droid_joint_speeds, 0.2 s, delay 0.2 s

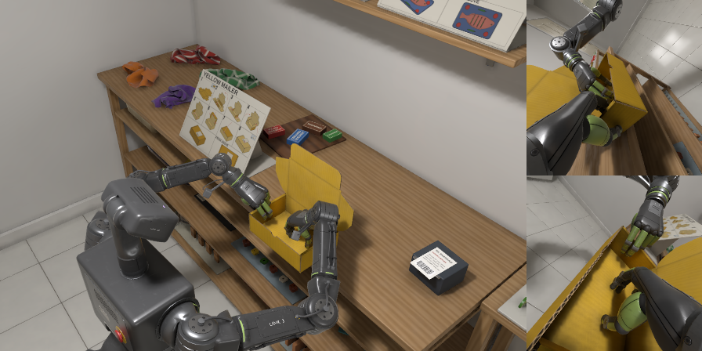R joints 75 21 -57 73 89 -78 -47, 564 -34 858, 16 1 -99, 1 100 2, 51, tips 15 14 124, 24 80 125, 7 79 125, -10 40 66, -22 39 60. L joints 71 45 -58 94 98 -61 -53, 542 122 878, 37 -15 -92, -2 98 -17, 9, tips 16 -40 124, 24 -63 125, 6 -65 125, -9 -42 59, -22 -40 55. Torso joints 267. Base. Camera -303 -823 2022, 53 59 -61, 74 -67 0

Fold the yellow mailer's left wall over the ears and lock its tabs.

[0.00, 0.01, 0.00, 0.02, 0.00, 0.00, 0.01, 0.43, 0.000, 0.010, -0.004, 0.000, -0.010, -0.005, -0.005, -0.012, 0.000, 0.000, 0.000, 0.000, 0.000, 0.000, 0.000, 0.20, -0.09, 0.04, -0.12, 0.13, -0.30, -0.09, 1.00, 0.000, -0.026, -0.006, -0.005, 0.014, -0.005, 0.000, 0.015, -0.009, 0.000, -0.001, -0.010, 0.000, 0.000, 0.000, 0.000, 0.000, 0.000, 0.00]
